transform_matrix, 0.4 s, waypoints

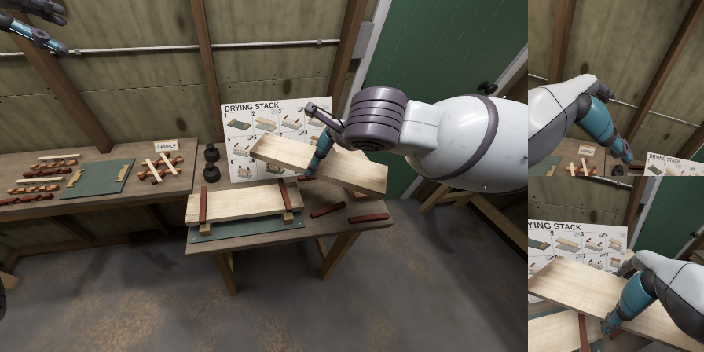R 598 -205 1088, 17 26 -95, 84 -54 1, 105, tips 20 -5 154, 30 120 156, 6 121 155. L 715 356 1381, 44 -73 -52, -90 -36 -26, 119, tips 21 14 152, 30 -130 154, 6 -130 154. Base. Camera 184 -9 1465, 68 -7 -73, -11 -99 0
right matrix: 0.513 0.841 0.172 0.598 0.800 -0.541 0.259 -0.205 0.311 0.005 -0.950 1.088; gripper: 0.105; thumb: 0.020 -0.005 0.154; index: 0.030 0.120 0.156; middle: 0.006 0.121 0.155
left matrix: -0.005 -0.897 0.442 0.715 -0.583 -0.357 -0.730 0.356 0.813 -0.262 -0.521 1.381; gripper: 0.119; thumb: 0.021 0.014 0.152; index: 0.030 -0.130 0.154; middle: 0.006 -0.130 0.154
base: 0.000 0.000 0.000

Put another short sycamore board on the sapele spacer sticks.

right matrix: 0.116 0.992 0.039 0.600 0.943 -0.123 0.309 -0.061 0.311 0.001 -0.950 1.059; gripper: 0.090; thumb: 0.023 0.032 0.156; index: 0.029 0.094 0.157; middle: 0.006 0.105 0.154
left matrix: -0.006 -0.897 0.442 0.715 -0.582 -0.357 -0.731 0.357 0.813 -0.262 -0.520 1.381
